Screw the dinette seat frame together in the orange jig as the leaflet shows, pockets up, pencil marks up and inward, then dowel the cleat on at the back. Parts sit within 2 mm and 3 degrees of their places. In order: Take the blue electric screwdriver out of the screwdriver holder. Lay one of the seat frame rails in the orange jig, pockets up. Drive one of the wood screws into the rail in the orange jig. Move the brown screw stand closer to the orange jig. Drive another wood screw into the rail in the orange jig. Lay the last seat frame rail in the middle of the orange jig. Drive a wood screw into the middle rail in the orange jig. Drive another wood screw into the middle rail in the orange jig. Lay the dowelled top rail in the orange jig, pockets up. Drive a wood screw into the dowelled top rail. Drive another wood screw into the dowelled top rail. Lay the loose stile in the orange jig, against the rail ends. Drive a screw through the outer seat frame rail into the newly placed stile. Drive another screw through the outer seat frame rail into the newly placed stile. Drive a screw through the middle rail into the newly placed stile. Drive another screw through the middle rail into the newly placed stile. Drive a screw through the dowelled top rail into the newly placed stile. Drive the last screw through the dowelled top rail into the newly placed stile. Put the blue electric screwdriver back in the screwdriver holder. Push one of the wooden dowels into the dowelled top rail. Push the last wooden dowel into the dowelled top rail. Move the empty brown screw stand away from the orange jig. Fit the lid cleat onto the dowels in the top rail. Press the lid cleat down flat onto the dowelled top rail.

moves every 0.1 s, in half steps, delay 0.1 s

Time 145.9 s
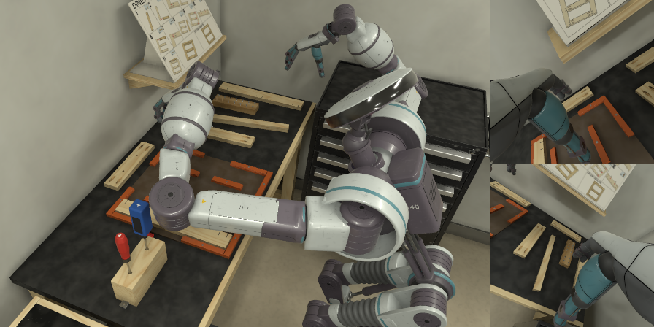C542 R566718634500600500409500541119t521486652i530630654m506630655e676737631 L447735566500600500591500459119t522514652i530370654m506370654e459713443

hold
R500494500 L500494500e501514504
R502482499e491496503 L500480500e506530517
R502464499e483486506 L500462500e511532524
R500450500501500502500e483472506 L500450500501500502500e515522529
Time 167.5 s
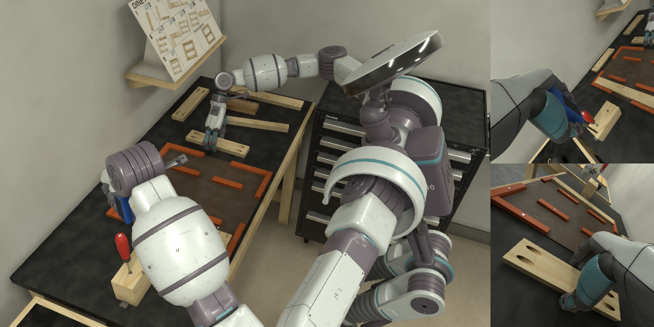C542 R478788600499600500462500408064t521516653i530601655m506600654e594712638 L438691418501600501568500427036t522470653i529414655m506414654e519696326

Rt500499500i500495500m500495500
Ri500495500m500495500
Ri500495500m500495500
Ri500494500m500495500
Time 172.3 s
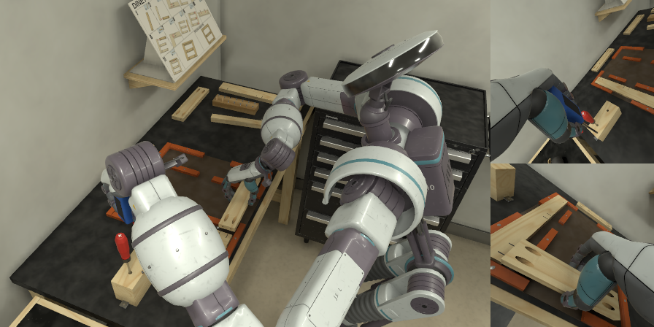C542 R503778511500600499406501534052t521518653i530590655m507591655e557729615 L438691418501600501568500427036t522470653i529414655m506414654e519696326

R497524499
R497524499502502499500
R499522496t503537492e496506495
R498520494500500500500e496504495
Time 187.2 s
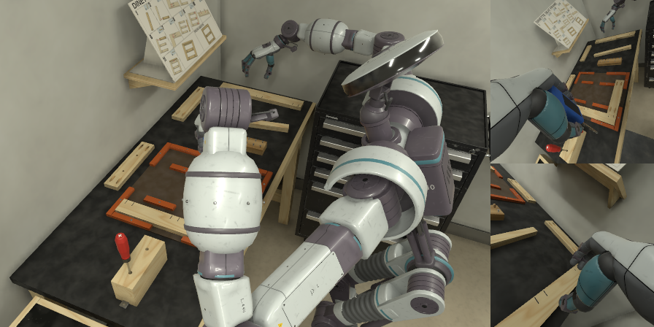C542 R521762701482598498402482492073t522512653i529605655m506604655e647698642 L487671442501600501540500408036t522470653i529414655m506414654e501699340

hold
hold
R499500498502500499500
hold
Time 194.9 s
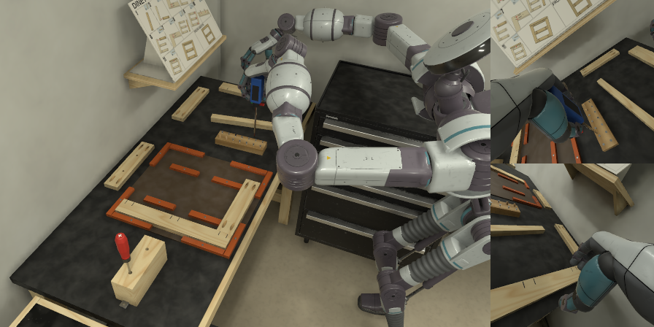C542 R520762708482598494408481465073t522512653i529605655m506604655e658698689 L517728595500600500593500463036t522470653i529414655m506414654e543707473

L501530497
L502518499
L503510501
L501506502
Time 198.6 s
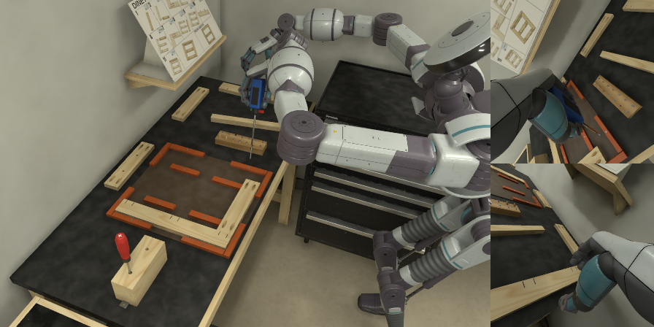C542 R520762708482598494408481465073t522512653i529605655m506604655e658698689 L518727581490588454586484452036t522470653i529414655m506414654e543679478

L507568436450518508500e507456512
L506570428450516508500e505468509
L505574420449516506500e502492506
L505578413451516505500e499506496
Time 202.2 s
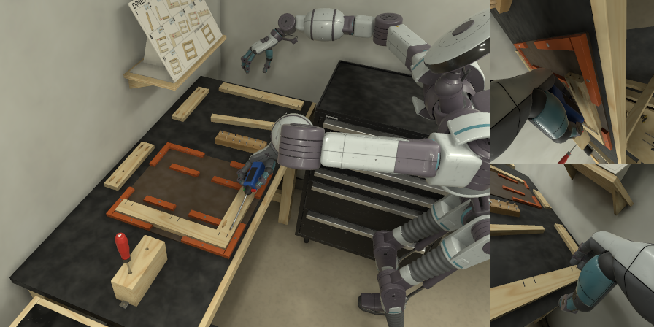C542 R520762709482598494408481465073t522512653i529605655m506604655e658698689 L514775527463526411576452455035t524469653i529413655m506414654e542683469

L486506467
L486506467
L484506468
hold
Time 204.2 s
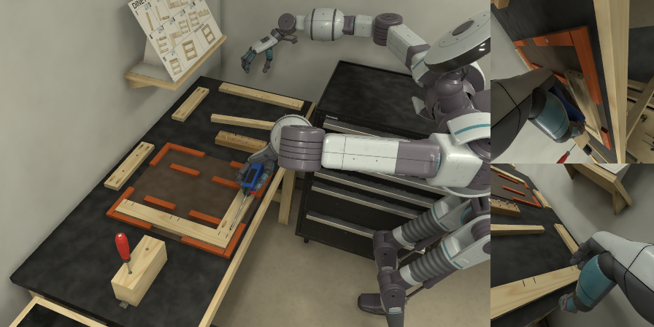C542 R520762709482598494408481465073t522512653i529605655m506604655e658698689 L513775525464527411576453455034t528469653i529413655m506416654e542683467

hold
L485510465
hold
L486508467
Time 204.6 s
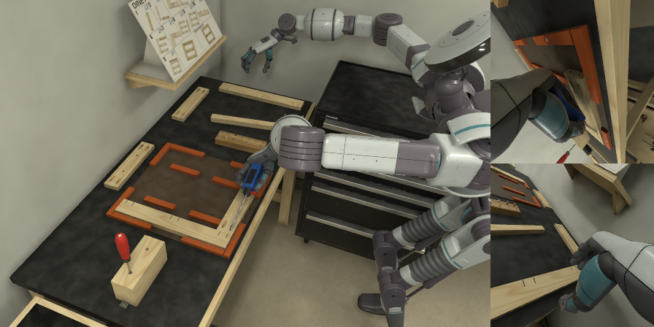C542 R520762709482598494408481465073t522512653i529605655m506604655e658698689 L513775525464527411576453455034t529469653i528413655m506417653e542683467

hold
hold
hold
hold
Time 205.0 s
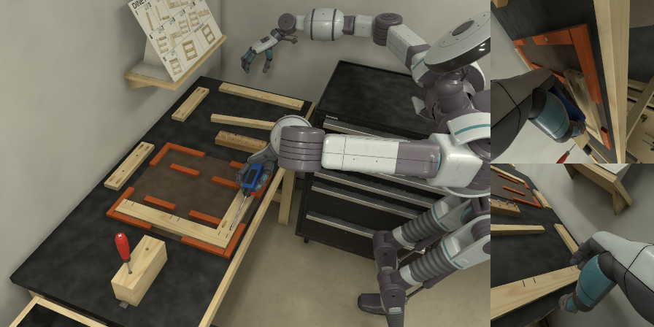C542 R520762709482598494408481465073t522512653i529605655m506604655e658698689 L512775525464526411576453455033t534469653i527413655m506419653e542683466

Lt489466489
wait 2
L496502489
L503496509e501494521
L512486532e503490537
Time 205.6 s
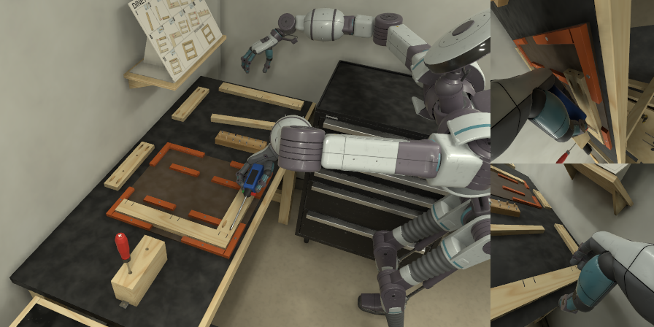C542 R520762708482598494408481465073t522512653i529605655m506604655e658698688 L513774525464526410576453456034t530469653i528413655m506417653e542683468

L519474546
L519454546
L513438536502500499500
L499418532512496498500e504456494
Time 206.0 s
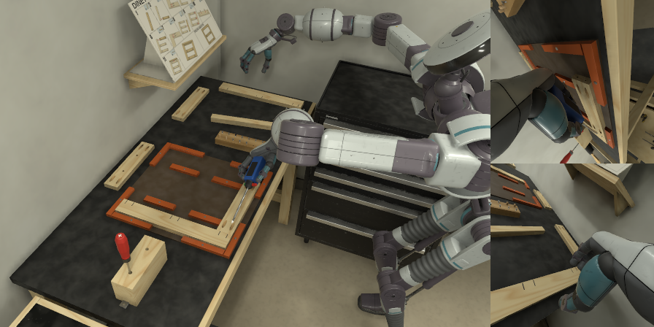C542 R520762708482598494408481465073t522512653i529605655m506604655e658698688 L516766534464526410576452455035t523469653i529413655m506414654e542679474

L488410538522494496500t501466489e505450483
L479416542530492495500
L473430544536490493500
L470434551542488493500
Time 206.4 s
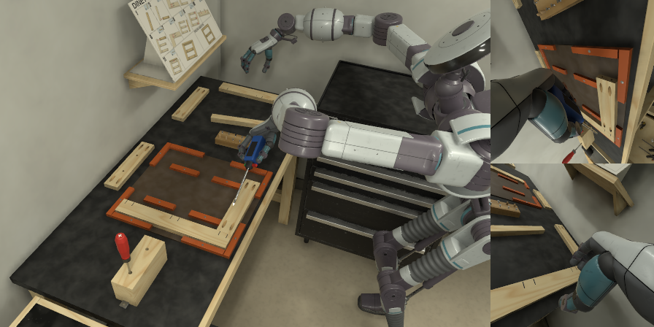C542 R520762708482598494408481465073t522512653i529605655m506604655e658698688 L512750543470545416577459451035t523469653i529413655m506414654e543672469

L471432560549486493500e501490472
L478432568550486492500
L485432576549486493500
L494436583549486493500
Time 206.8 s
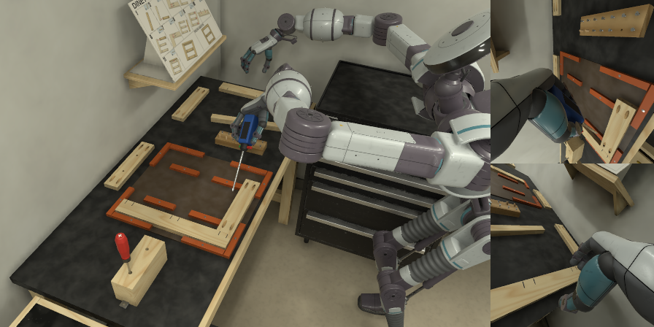C542 R520762708482598494408481465073t522512653i529605655m506604655e658698689 L508737557481572433580472447035t523469653i529413655m506414654e543671466

L501440591549484493500e499508515
L508444597549482493500e500508523
L513444600549482493500e499514528
L517450600549482493500e499518528
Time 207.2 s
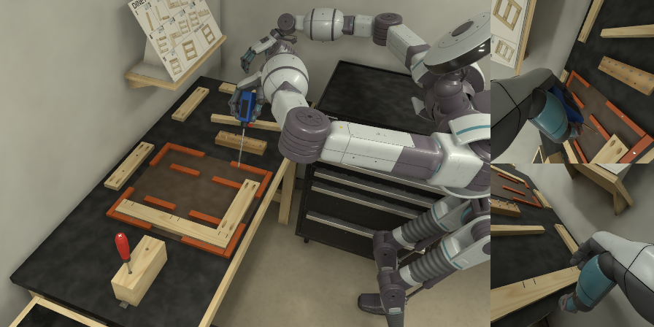C542 R520762708482598494408481465073t522512653i529605655m506604655e658698689 L509728575490589456585484449035t522469653i529413655m506414654e543673471

L518458596549480493500e499522528
L519466589547482494500e499522528
L520472578541484496500e500522523
L517484560531488497500
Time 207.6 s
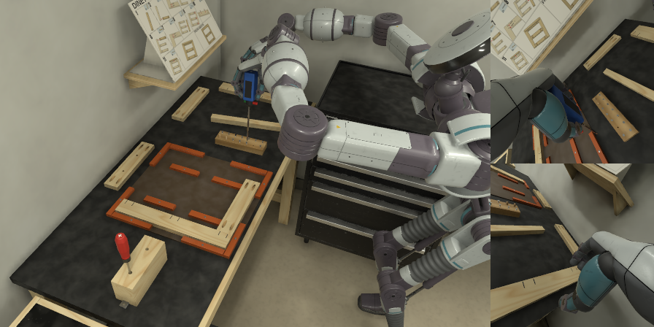C542 R520762708482598494408481465073t522512653i529605655m506604655e658698689 L512720596499599487591496458035t522469653i529413655m506414654e543677476

L512490540521492499500
L505496519
L503498508504498501500
hold
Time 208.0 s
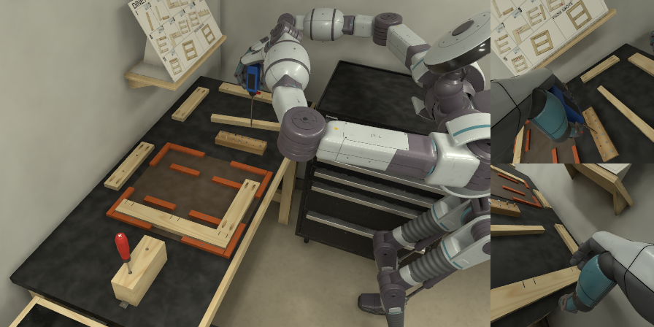C542 R520762708482598494408481465073t522512653i529605655m506604655e658697689 L514718604500600499593500463035t522469653i529413655m506414654e543680478

hold
L493516486
L484536474
L480546467503500501500
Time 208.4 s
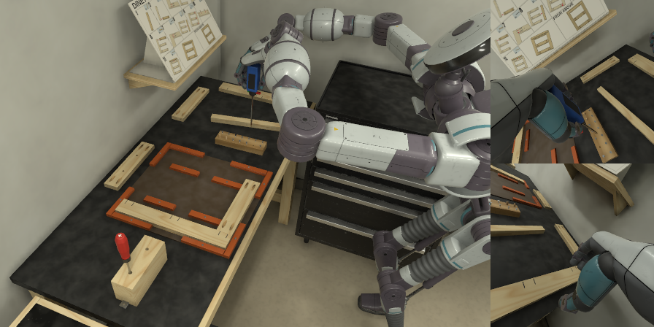C542 R520762708482598494408481465073t522512653i529605655m506604655e658698689 L513722602500600500593500463035t522469653i529413655m506414654e542682476

L483542472e495524470
L491542480e497520480
L497540491e498520490
L501532497e499516498
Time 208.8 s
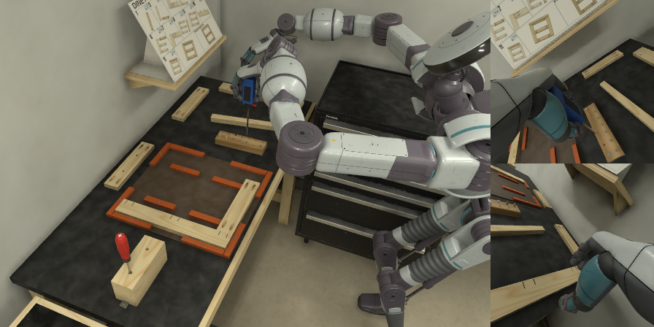C542 R519762708482598494408481465073t522512653i529605655m506604655e658698689 L510730597499600501593501463035t522469653i529413655m506414654e542688470

L503520501
L502512499
L500506500
L497502499
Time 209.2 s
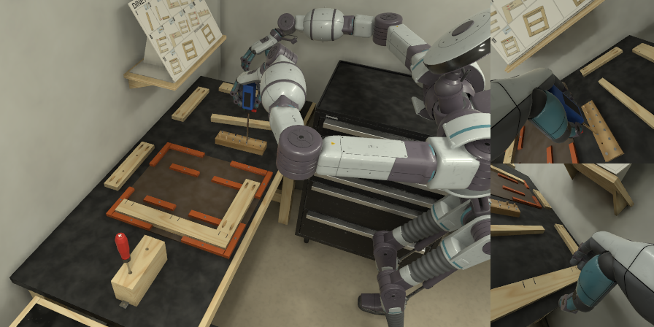C542 R520762708482598494408481465073t522512653i529605655m506604655e658698689 L511734597499600501593501463035t522469653i529413655m506414654e542689470

L494502500
L492502496
L492502496
L499506496
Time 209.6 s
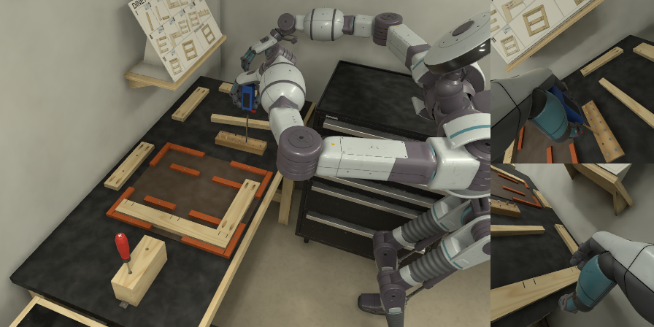C542 R520762708482598494408481465073t522512653i529605655m506604655e658698689 L510734597499600501593501463035t522469653i529413655m506414654e542690470

L503510497
L504512501
L503512503
hold
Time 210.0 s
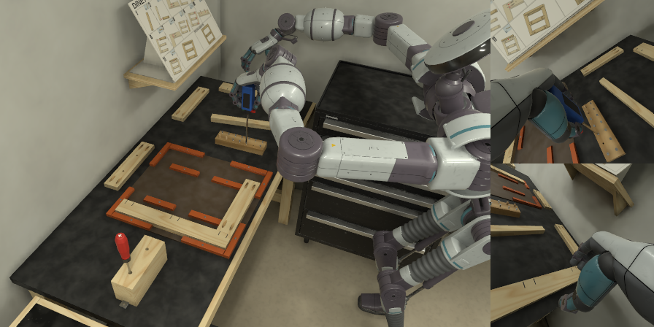C542 R520762708482598494408481465073t522512653i529605655m506604655e658698688 L510735597499600501593502463035t522469653i529413655m506413654e542690470

L501508502
L501502502
L500494500
L500482500
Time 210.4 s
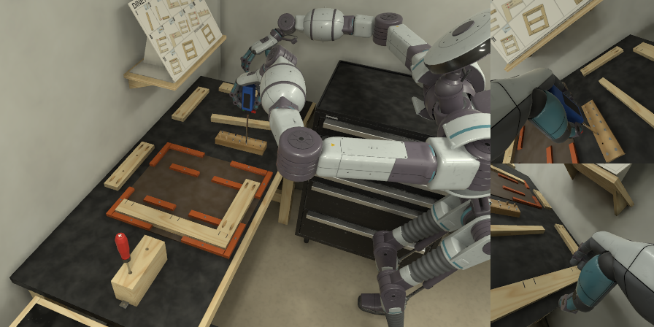C542 R520762708482598494408481465073t522512653i529605655m506604655e658698689 L510735597499600501593501463036t522469653i529413655m506414654e541690470

L500470500
L502462499e501474502
L502458499e501472502
L500450500e501470504
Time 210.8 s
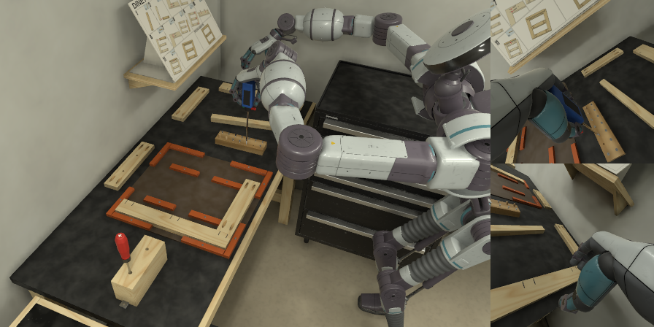C542 R520762708482598494408481465073t522512653i529605655m506604655e658698689 L510729597499600501593501463036t522469653i529413655m506413654e542686470

L501448502e501474504
L500464500e501480504
L502488499
hold
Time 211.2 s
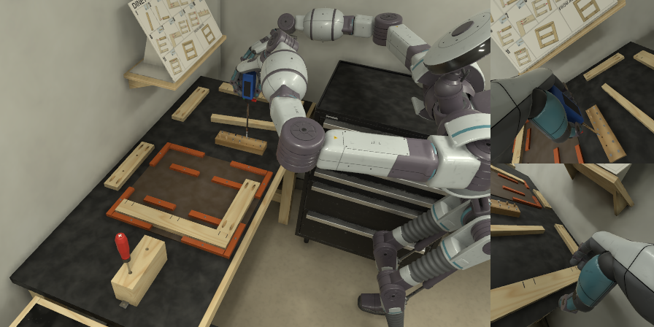C542 R520762708482598494408481465073t522512653i529605655m506604655e658698689 L510722597499600501593501463036t522469653i529413655m506413654e542682471

hold
Rt500510500i500510500m500511500
Rt498522501i500504501m500518500
Rt498526499i500503501m500518500
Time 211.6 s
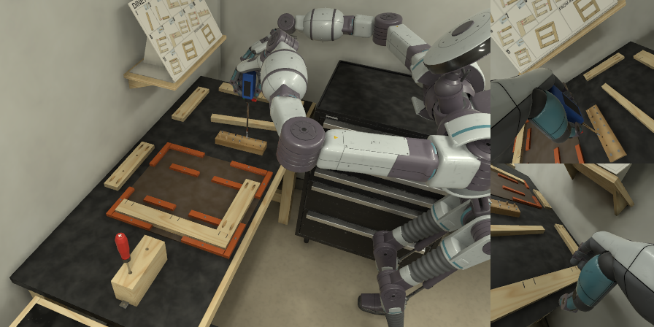C542 R520762708482598494408481465072t521520654i530611655m506614655e658698689 L510722597499600501593501463036t522469653i529413655m506413654e542682471

Rt502533493i500502501m500516499
Rt505534489i500504501
Rt507532486i500505500
Rt507529482i500506500
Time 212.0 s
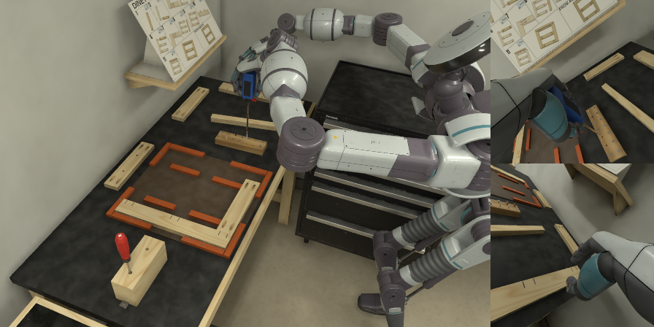C542 R520762708482598494408481465041t525561644i530614656m506629654e658698689 L510722597499600501593501463036t522469653i529413655m506413654e542682471

Rt507527479i500507499
Rt506524478i500506499
Rt505518483i500507499
Rt504514486i500505499
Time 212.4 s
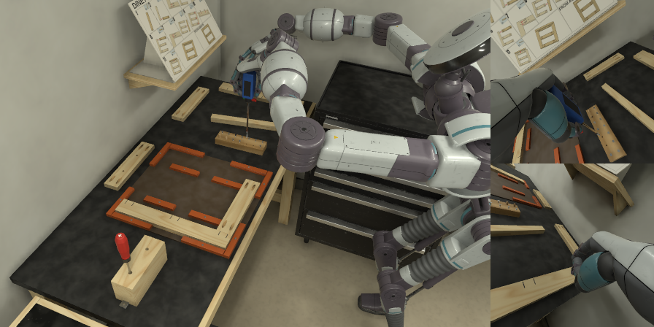C542 R520762708482598494408481465013t535594618i530624655m506630654e658698689 L510722597499600501593501463036t522469653i529413655m506413654e542682471

Rt502511489i500504499
R503502501t503507493i500505499 L500494500
R509508507499504504500t503504495i500503499 L501480497496500501500
R516516514499508509500t503502498i500501500 L502468493492502501500
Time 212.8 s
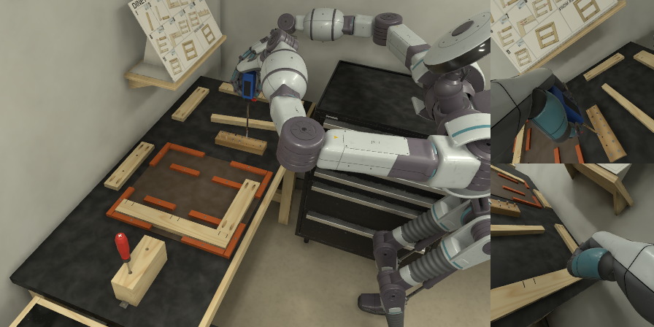C542 R520763709480598494408480466012t539598614i530631653m506630654e659698689 L510719597499600499593501463036t522469653i529413655m506413654e542681471

R519520517497508510500t504501498 L501472485484506502500
R517518513495508510500t504501498 L502490476475508503500
R509512507t504500499 L500516464465512504500
Rt504500499 L501534455455514506500e505468515
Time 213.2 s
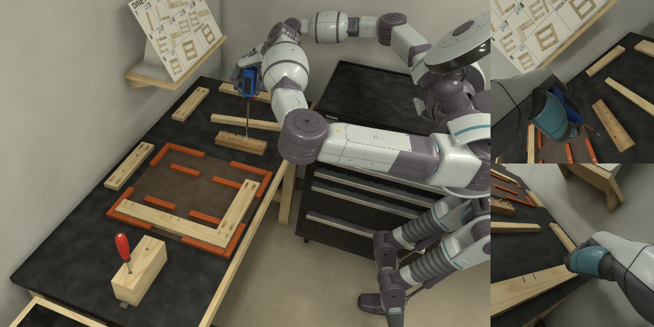C542 R523766712475597493408474471012t544598613i530631653m506630654e664698689 L510718591497599484590496458036t522469653i529413655m506413654e543676473

Rt503501497 L502548448449516506500e506470517
Rt503502496 L503552444447516506500e506474517
Rt503502497 L506558440448518508500
Rt503501497 L508566440448518508500
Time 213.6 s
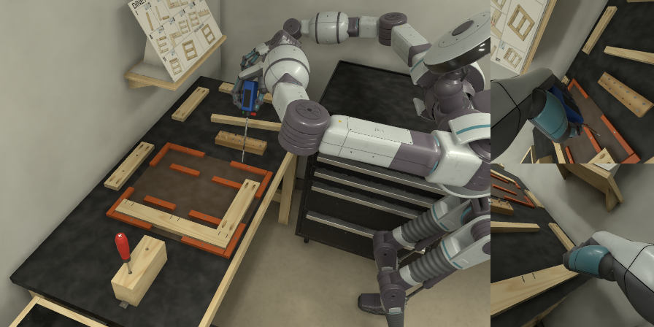C542 R523766711475597493408474471010t548599610i530630653m506630654e664698689 L511729578488586450585483451036t522469653i529413655m506413654e543671476

Rt504501498 L507570436449518506500
Rt504500498 L507574431449516506500e502498510
Rt504500498 L504576424449516506500e502498510
Rt504500498 L506578421449518506500
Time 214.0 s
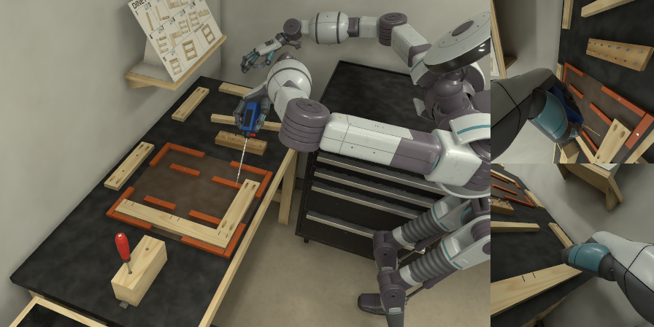C542 R523766711475597493408474471010t554600607i530630653m506630654e664698689 L512745560476558422579466450036t522469653i529413655m506413654e544671478

Rt502501497 L505578420451518505500
Rt502502498 L507582419453516506500
Rt502502498 L503584425462512505500e497526503
Rt503501498 L500584434472510504500e497528503
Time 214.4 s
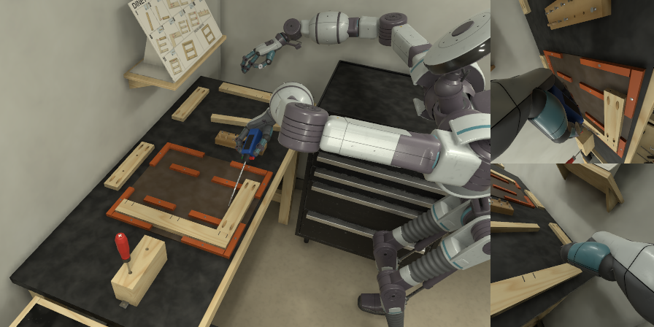C542 R523766711475597493408474471008t557602605i530630653m506630654e664698689 L512761543465531412576454454036t522469653i529413655m506413654e543675479

Rt504501498 L496570455484506502500e497526497
Rt504501497 L497550475e497526497
L499524492e499516496
Rt502501497 L501510497e499506498
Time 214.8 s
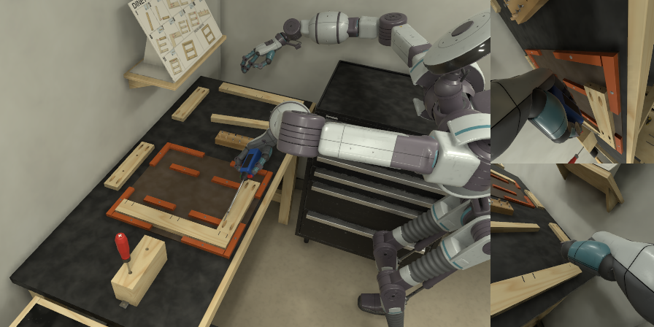C542 R523766711475597493408474471007t561603601i530630653m506630654e664698689 L511770538463526411575452455036t522469653i529413655m506413654e543681479

Rt502501497
Rt502501497
Rt502501497 L500500500
L498510494
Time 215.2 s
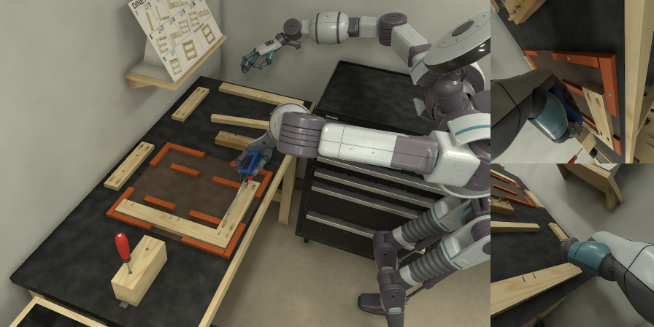C542 R523766711475597493408474471005t563604598i530630653m506630654e664698689 L511770538463527411575452455036t522469653i529413655m506413654e543680479

Rt500500498 L498518488
L495518481
Rt499499499 L490514474
L488512466
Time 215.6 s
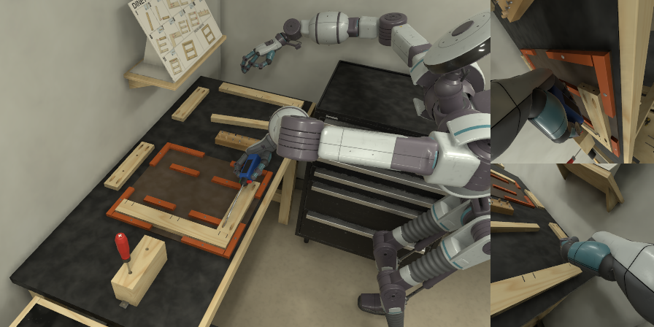C542 R523766711475597493408474471005t563604596i530630653m506630654e664698689 L510774535463526411575452455035t522469653i529413655m506413654e542682476

Rt499499499 L486510461
L485506465
Rt499500499 L487504471e499494479
Rt499500499 L487506471
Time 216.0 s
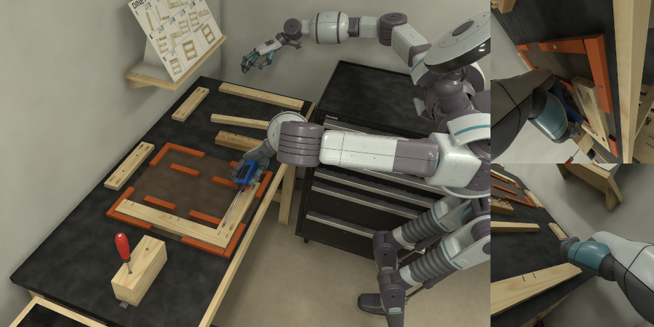C542 R524766712475596493408474471006t562604595i530630653m506630654e664698689 L508775530462527411575452454035t522469653i529413655m506414654e542682472

L487506471
Rt502500502
Rt502500503 L485504471
Rt502500503 L485506471
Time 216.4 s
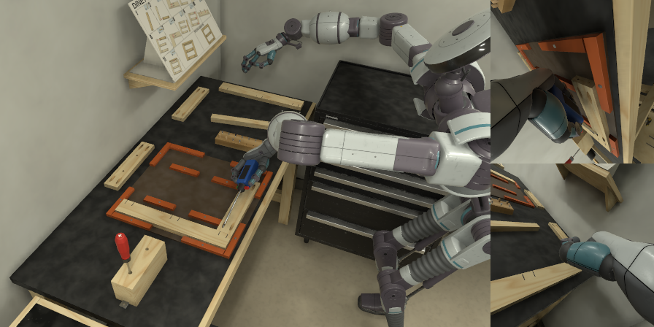C542 R524766712475596493408474471006t563604596i530630653m506630654e664698689 L508775530462527411575453454035t522469653i529413655m506414654e542682471

Rt502501502 L485506469499498498500
Rt501501502
hold
L486506467
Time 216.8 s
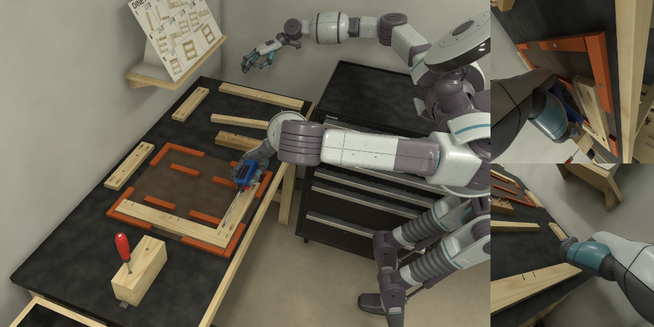C542 R523767712475596493408474471005t564605598i530630653m506630654e664698689 L508775530463527411575452454035t523469653i529413655m506414654e542682471

hold
L484506468
hold
L484506468
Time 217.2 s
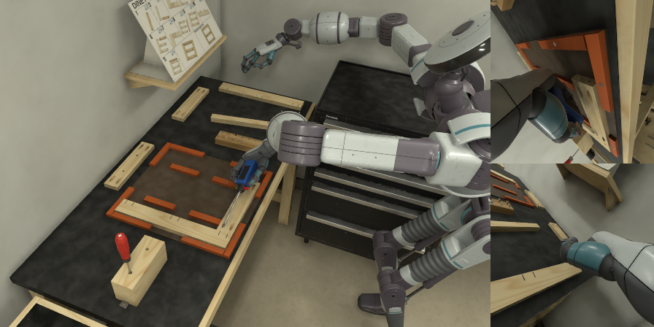C542 R523766712475596493408474471005t564605599i530630653m506630654e664698689 L507775529463527411575453454035t523469653i529413655m506414654e542682470

hold
L486506467
L486506467
L484506468
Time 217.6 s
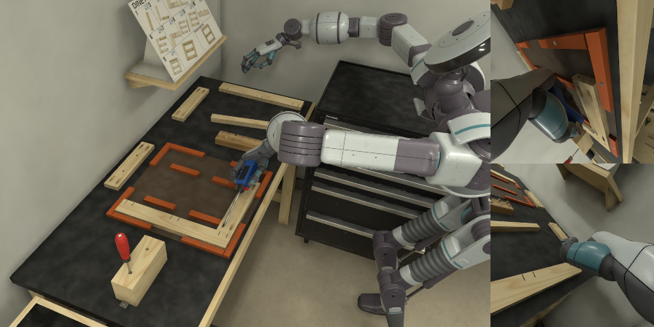C542 R523766712475596493408474471005t564605599i530630653m506630654e664698689 L507774529463527411575453454035t524469653i529413655m506414654e542681470

L484506468
hold
L486506467
L485506465
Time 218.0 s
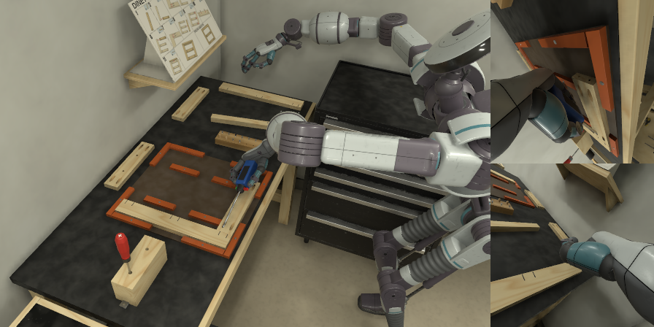C542 R523766712475596493408474471005t564605599i530630653m506630654e664698689 L507774529463528411575453454035t524469653i529413655m506414654e542681470

hold
hold
L484508468
L483508466
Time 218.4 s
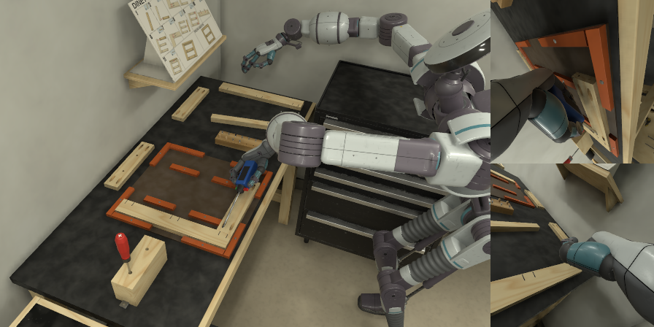C542 R523766712475596493408474471005t564605599i530630653m506630654e664698689 L507774528463528411575453454035t525469653i529413655m506415654e542681469

hold
hold
L485508465
hold
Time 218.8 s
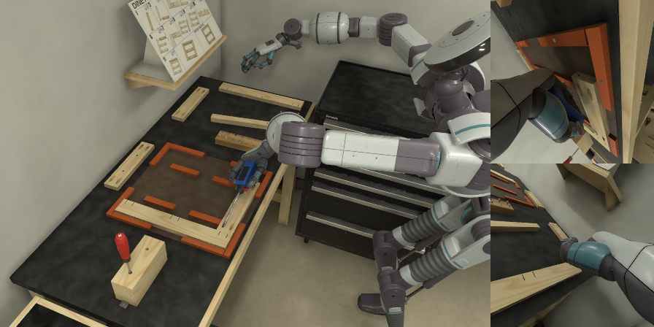C542 R523766712475596493408474471005t564605599i530630653m506630654e664698689 L507774528463528411575453454035t526469653i529413655m506415654e542681469

L485508465
hold
L483508466
hold
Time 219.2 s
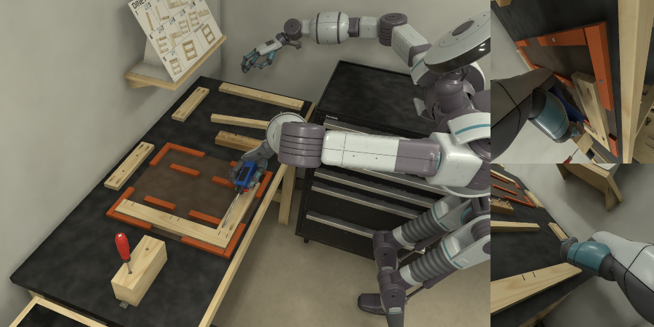C542 R523766712475596493408474471005t564605599i530630653m506630654e664698689 L506775528463528411575453454035t527469653i528413655m506416653e542682469

L485508465
hold
hold
hold
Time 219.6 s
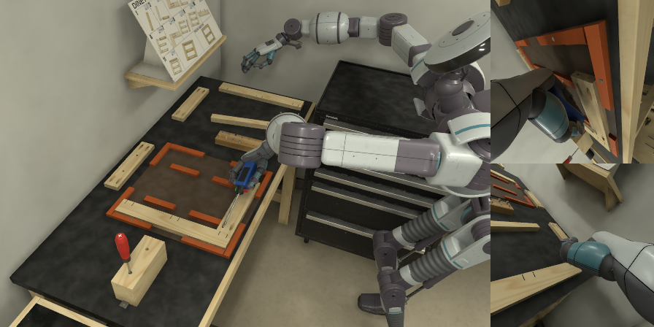C542 R523766712475596493408474471005t564605599i530630653m506630654e664698689 L506775527463527411575453454035t527469653i528413655m506416653e542682468

hold
hold
hold
hold
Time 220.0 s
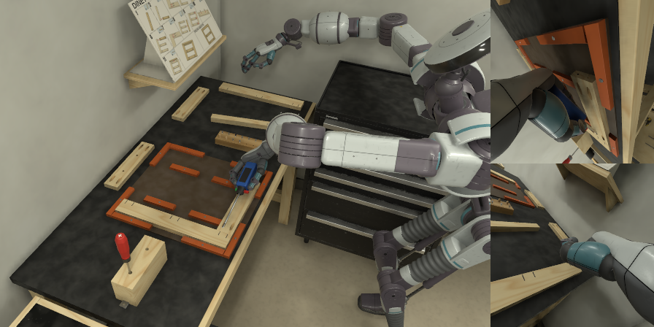C542 R523766712475596493408474471005t564605599i530630653m506630654e664698689 L506775527463527411576454454033t532469653i527412655m506418653e542682468

R477498485500504500500 L495500491
R456498471500510500500 L505494513e502496523
R427500456502518499500 L514484533t494466489m501509497e503490533
R412502451502522499500 L520470548m500512496e504488541
